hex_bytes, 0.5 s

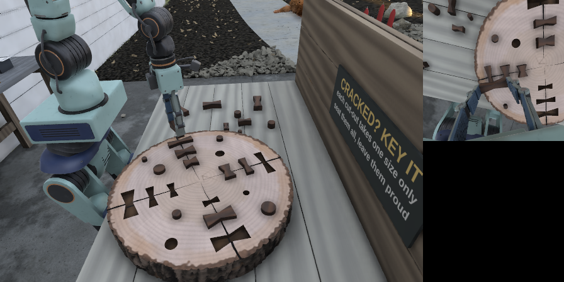R -143 422 678, 0 100 1, 42 1 -91, 69. Base. Camera 574, -5 59 80, 100 8 0

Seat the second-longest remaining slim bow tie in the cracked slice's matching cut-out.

404C5980D80080E8A3928800800800
